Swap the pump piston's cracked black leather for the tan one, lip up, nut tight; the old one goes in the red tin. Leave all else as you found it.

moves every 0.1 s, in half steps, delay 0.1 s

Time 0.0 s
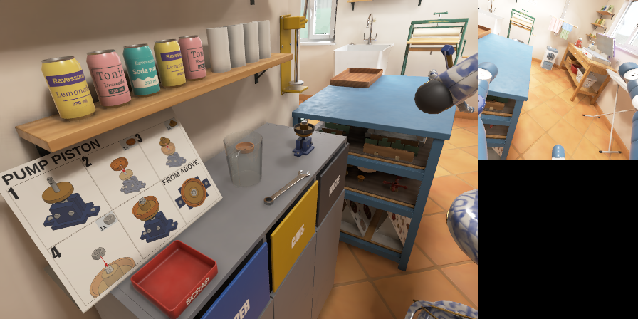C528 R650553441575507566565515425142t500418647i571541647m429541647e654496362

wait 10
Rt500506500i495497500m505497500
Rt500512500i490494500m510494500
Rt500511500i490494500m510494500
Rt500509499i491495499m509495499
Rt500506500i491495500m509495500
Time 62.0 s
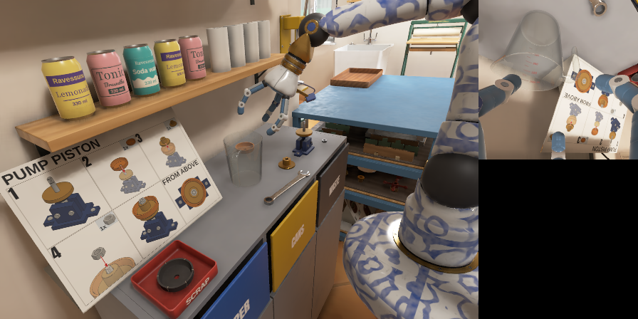C528 R511565431444583497463472412094t500445647i548528647m452528647e619504399

R527536601500502503500
R513544600501502502500
R503548600502504503500
R488554594502504503500
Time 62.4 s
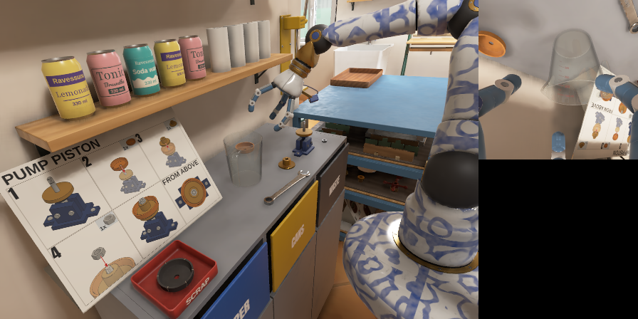C528 R517573453442581497462470412094t500445647i548528647m452528647e621512411

R478560591
R469562586502502503500
R462564581
R460564578502504503500
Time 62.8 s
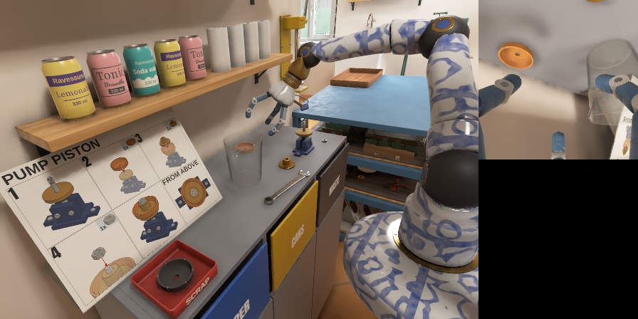C528 R513585472440580498462469413094t500445647i548528647m452528647e615524425

R457564578
R460558572
R464552561501502502500
R475536543
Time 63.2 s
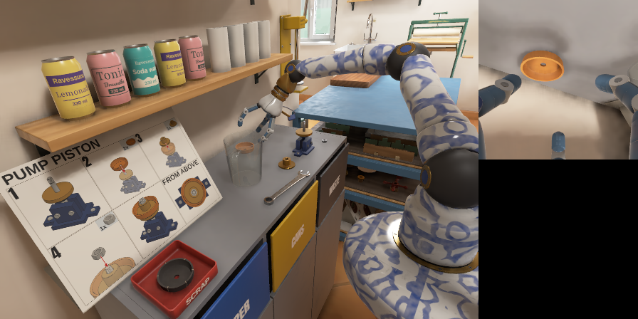C528 R505599488439579498462469413094t500445647i548528647m452528647e604538437

R484520525
R493508511
hold
R498498501
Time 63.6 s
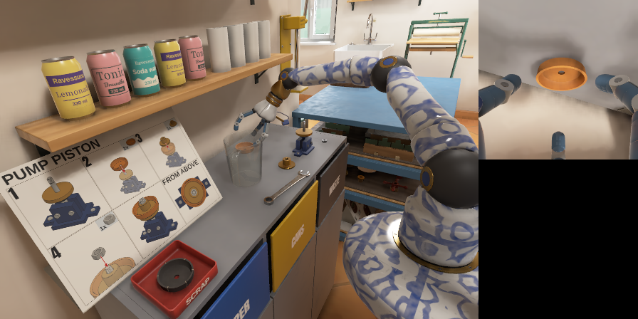C528 R501605494439579499462469413094t500445647i548528647m452528647e598544440

hold
hold
R482504496
R464512493501500502500
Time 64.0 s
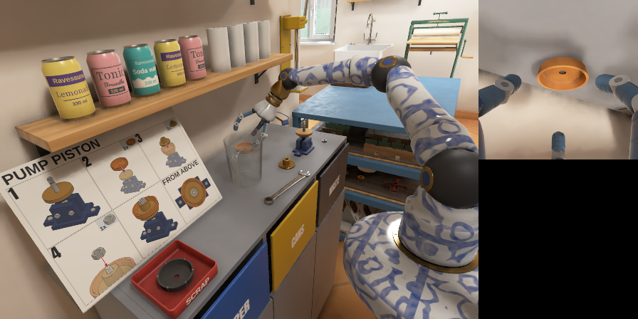C528 R501605494439579499461469413094t500445647i548528647m452528647e598544440

R455524492
R464530493
R479530496
R492524499
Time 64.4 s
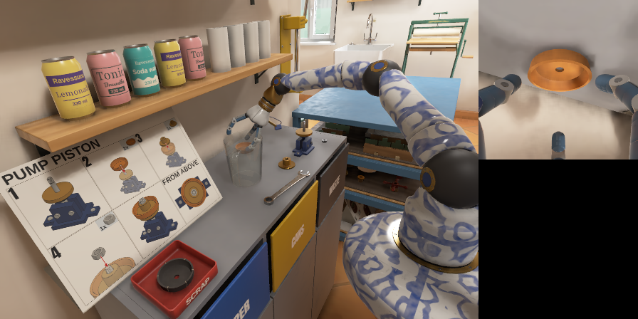C528 R493609493438579499462469413094t500445647i548528647m452528647e593547441

R499512498
hold
hold
Rt500503500i498499500m502499500
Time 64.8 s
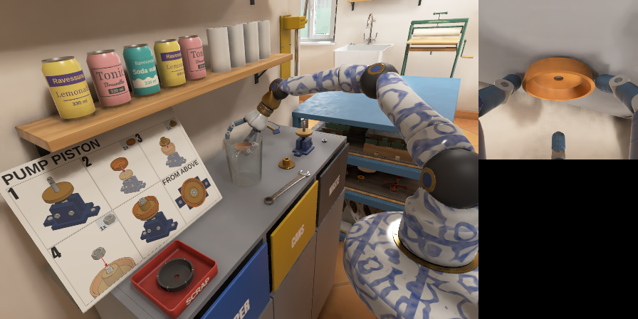C528 R492613492438579500461469413094t500445647i548528647m452528647e592548441

Rt500508500i493496500m507496500
R500500500t500502500i498499500m502499500
Rt500506499i492495499m508495499
Rt500503500i497498500m503498500
Rt500500499i500499500m504497500
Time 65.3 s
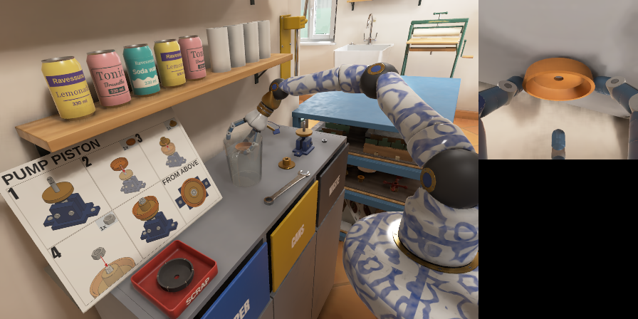C528 R492613493438579500461469413084t500450647i543526647m457525647e592548441

Rt500504500i496496500m504498500
Rt500509499i488492498m510494498
Rt500515498i481489496m516491496
Ri483488496
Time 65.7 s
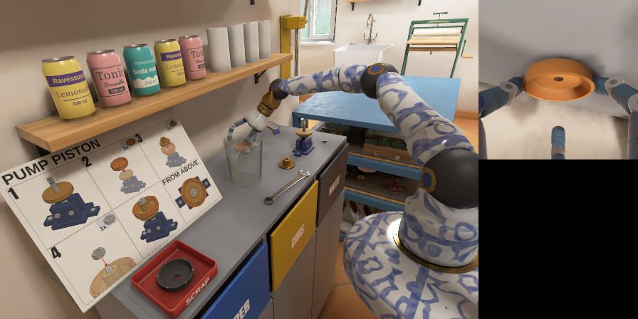C528 R492613493438579500461469413077t500451646i541525647m463521646e592548441

Rt500517497i484485496m510494497
Rt500514498i489483497m503498500
Rt500510499i494485499m496502502
Rt500508500i497486500m492504503
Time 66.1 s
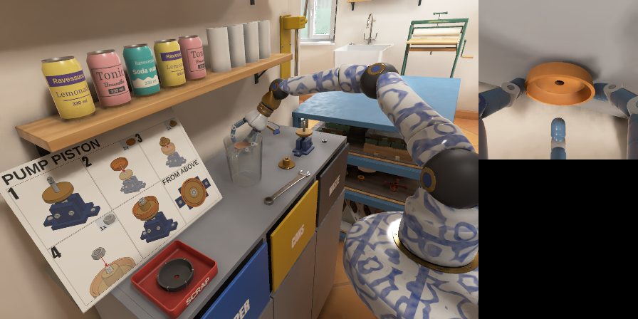C528 R492613493438579500461469413063t500453646i536528646m477513643e592548441

Rt500506500i498488500m491505503
R500496500t500510499i492486498m498501500
R503480500t500515498i485484496m507496498
R509462498499504498500t500517497i483483495m510495497
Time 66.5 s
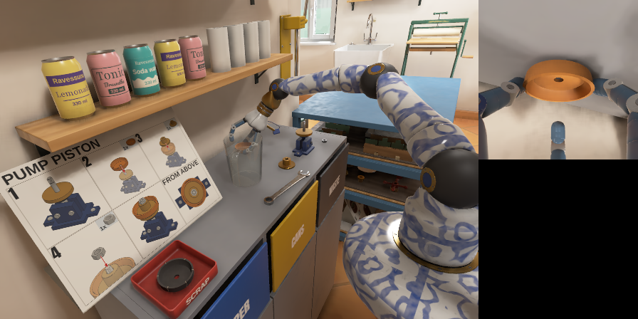C528 R492612493438579500461469413072t500452647i541525647m469518646e592548441

R529442495499512498500
R549428492499518496500t500516497m503498499
R564420488499522496500t500514498i487482496m499500500
R568420487499526496500t500512498i489483497m497502501
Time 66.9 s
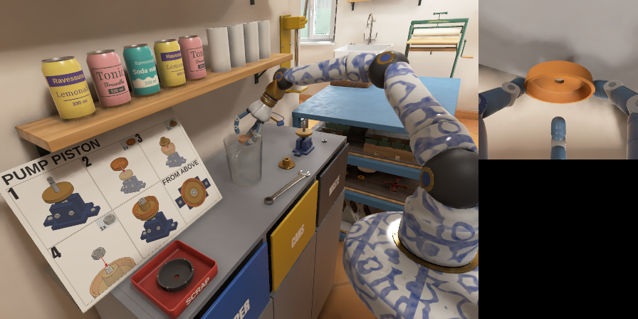C528 R498602492440580504454470416063t500453647i539526647m478513643e597539437

R577426485499528496500t500511498i491484497m495503501
R584432484498530497500t500510499
R592446484498534497500i492485498m497502501
R596460483499536498500t500513498i489483497m501500500e550434422
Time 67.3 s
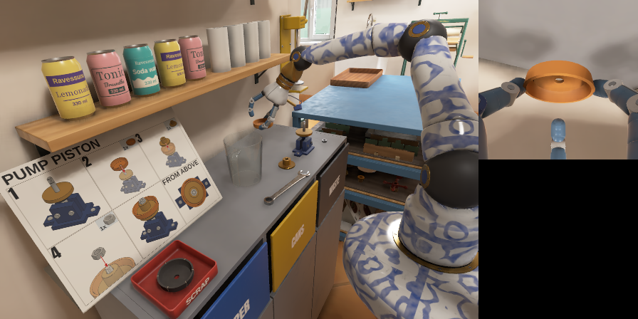C528 R514586489444581516438471428067t500453647i540526647m474515644e608521425

R599476483500538500500t500515497i486482496m503498499e547442417
R602488483501538502500t500516497i485481495m505497498
R599496483501536502500i484481495
R593502482502534503500i485482496m502499500
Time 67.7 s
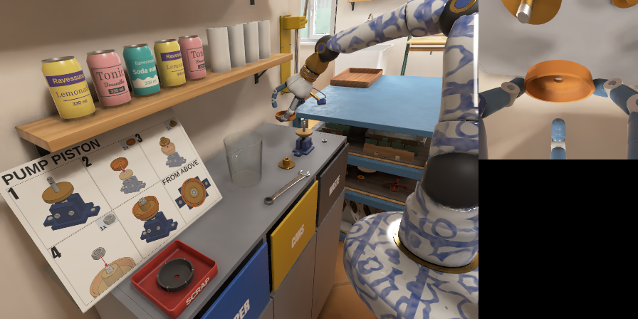C528 R534580486450581531420471447066t500453646i540525647m476514643e617508407

R577506488501528504500t500514498i486482496m499500501
R557506491500520503500t500513498i488483496m498501501
R530504496500510500500i488483497m498501501
R509502498500504500500
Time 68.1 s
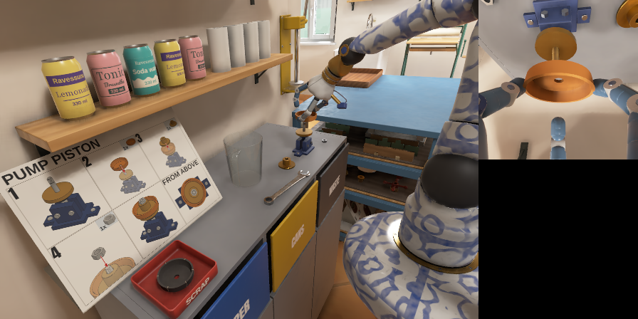C528 R551581483455579542412469464065t500453646i540525647m477513643e621502394

R500500500t500514498i487482496
Ri486482496m501500500
R498500501t500515498m501499499
R489504509i486481496
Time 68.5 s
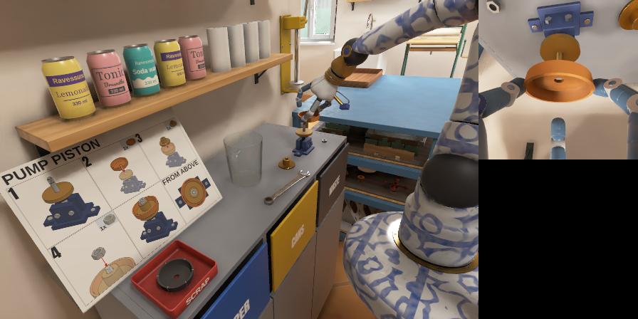C528 R552581483456579543411469466066t500453646i540525647m476514644e621502393

R481508515
R484512512
R492514506t500514498i487482496m499501501
R497514502
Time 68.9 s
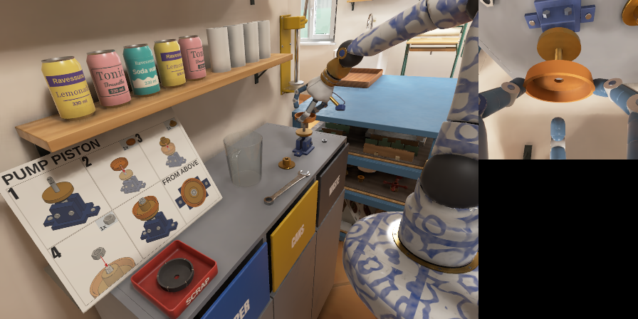C528 R549583486456579543411469466065t500453647i540525647m477513643e619503396

R498512501t500513498i488483497
R500506500
R502502499t500514498i487481496m501500500
hold
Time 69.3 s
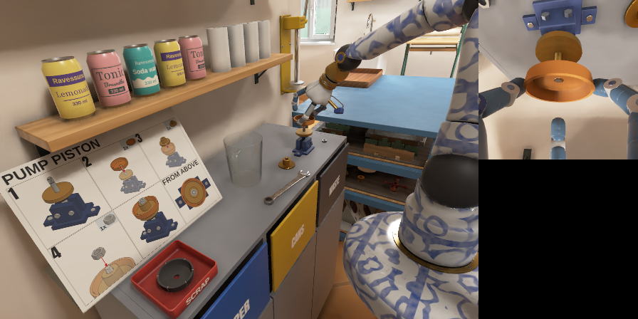C528 R549585486456579543411469466066t500453646i540525647m476514644e619503397

Rt500515497i486481495m502499499
R500502500
R500512500
R500524500
R500530500
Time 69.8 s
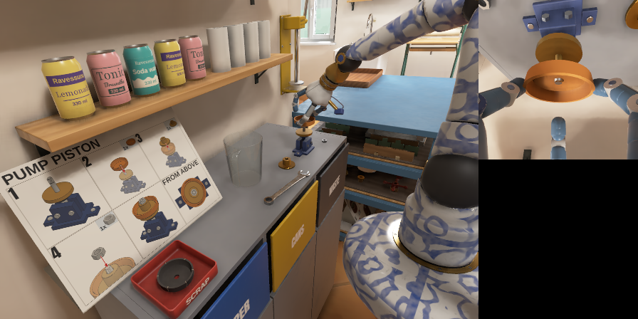C528 R549586486456579543411469466064t500453646i540525646m478513643e619503398

R500528500t500514498i487481496m499500500
R500522500
R500514500t500511499i488489498
Rt500504500i497495500
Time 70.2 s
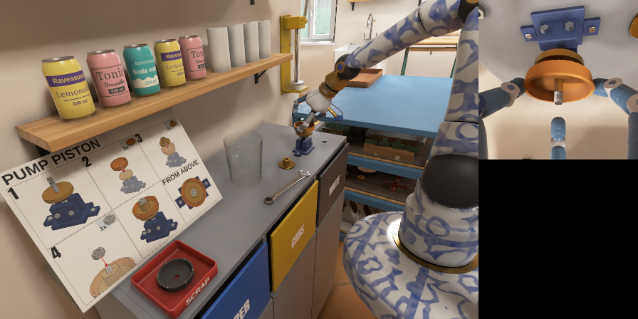C528 R549592486456579543411469466065t500453646i540525647m477513643e618504400

R500502500t500499500i501500500m500500501
Rt500499500i502500500m500501502
Rt500498500i502500500m499501502
Rt500498500i502500500m498501502
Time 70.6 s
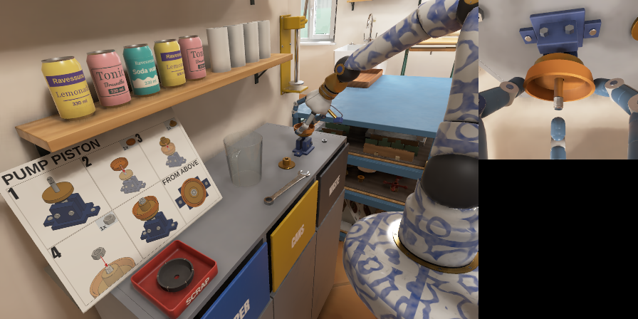C528 R549593486456579543411469466068t500451647i542527647m477514644e618505401

Rt500495500i504502500m492505502
Ri504501500m485508502
Rt500498500i503500500m484509501
Ri501499500m486508500
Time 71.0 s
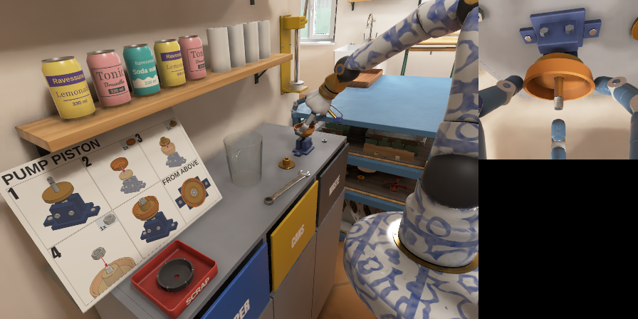C528 R549593486456579543411469466078t500447647i545528647m470518647e618505401

hold
R500496500m495503500
R500478500m497502500
R501460492500498497500t500503500i498499500m503498500
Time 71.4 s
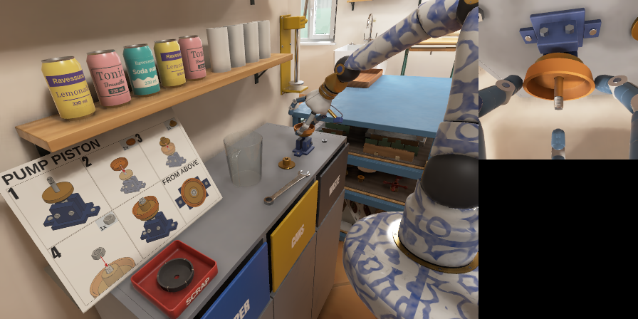C528 R549593486456579543411469466089t500447647i546527647m456525647e618505400

R504464463493496488500t500509500i493496500m508495497
R508478433484494477500t500512496i490494497m510494494
R510490416478492472500t500512494i490494495m510494491
R509498411475492469500t500511490i490494490m511494488
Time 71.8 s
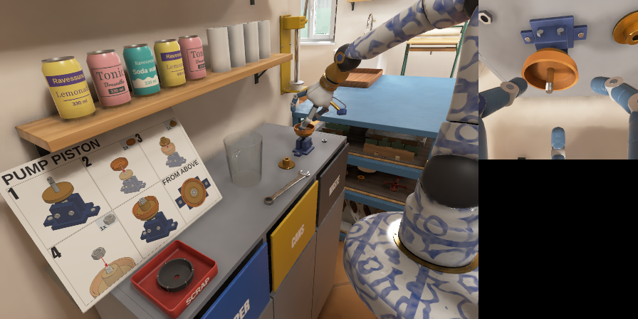C528 R550586479462584538410475465074t500455646i541524646m463521644e616500393

R500510416472490468500t500512489i489493488m510494491
R486522427472490468500t500510492i490494491m504498495
R463544447474490470500i497498495m503499498
R444564465475490471500i497499499m502499500
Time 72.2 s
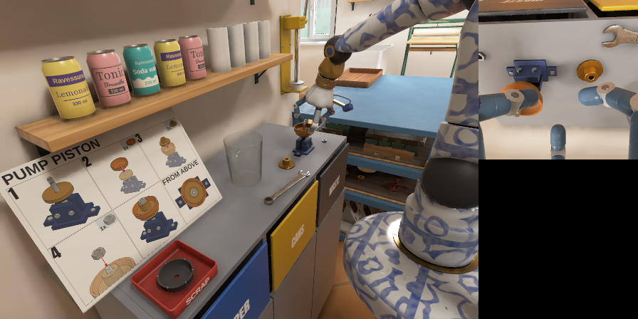C528 R551588461480596520408488462045t500470634i527515634m474515633e608497388

R430574486479492476500t500500503i495497498m505497498
R429574500482494481500t500503502i485492493m514492493
R439562507487496487500t500497501i499500500m499500500
R456546509494496492500t500500498i504502502m496502502
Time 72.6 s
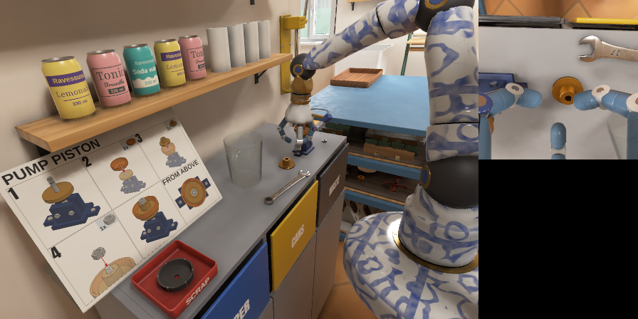C528 R538603456496600503409498458034t500472635i521512631m480512631e599507409

R478522505
R493506501500500500500
hold
R500500500
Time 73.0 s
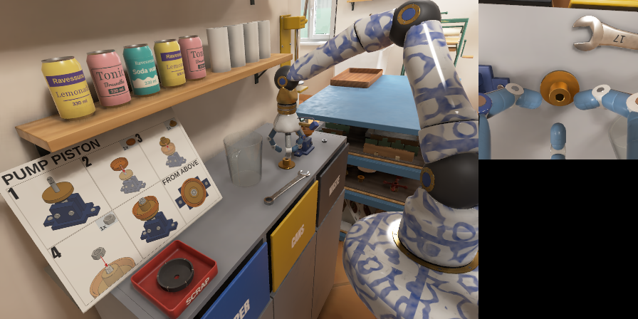C528 R532609457500600500410500456039t500472633i524514633m476514632e594512416

hold
hold
R500510500
R499524498
R499532498
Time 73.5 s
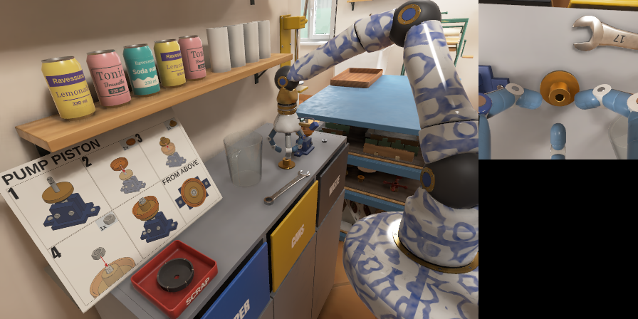C528 R532610457500600500410500456040t500472633i524514633m476514633e594513416

R500532497
R502526499
R500516500
R500508500
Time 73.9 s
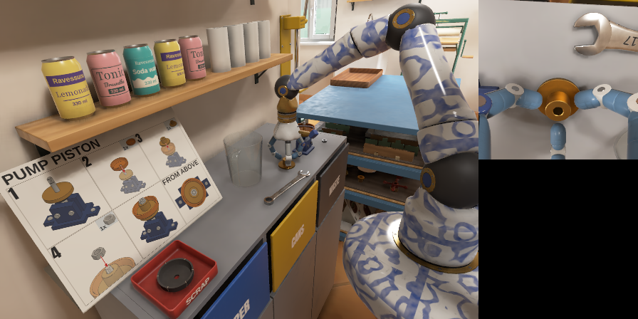C528 R532616457500600500410500456040t500472633i524514633m476514633e593515419

hold
hold
Rt500504500i497499500m502499500
Rt500510500i493496500m507496500
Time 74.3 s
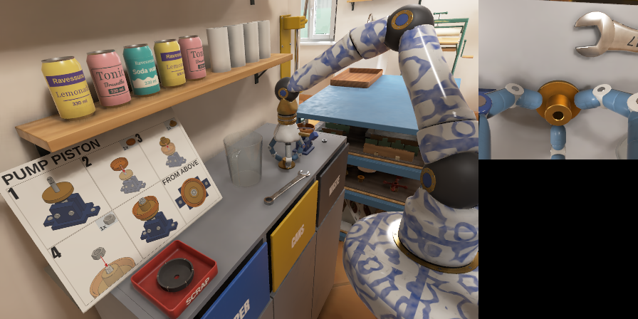C528 R532617457500600500410500456040t500472633i524514633m476514633e593515419

Rt500512500i489494500m510494500
Rt500502498i497498498m503498498
Rt500507494i489494492m511494492
Rt500514489i481489483m520489483
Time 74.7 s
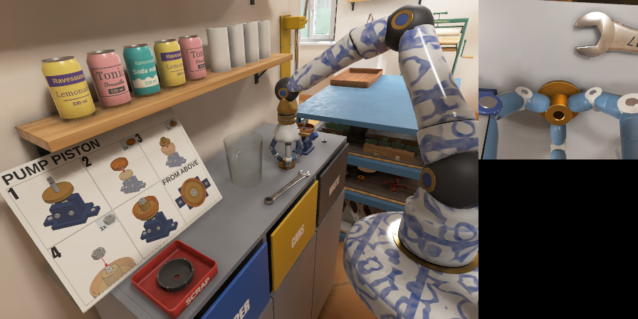C528 R532617457500600500410500456025t500480632i518510632m482511632e593515419

Rt500517489i479488482m522488482
Rt500512493i484491489m516490489
Rt500511493
hold
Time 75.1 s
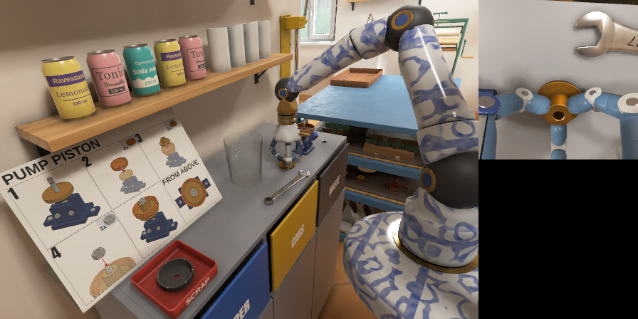C528 R532617457500600500410500456022t500482631i517509631m484510631e593515419

Ri484491488m515490488
R500496500
R500480500
R502460503
R512438516e519486485
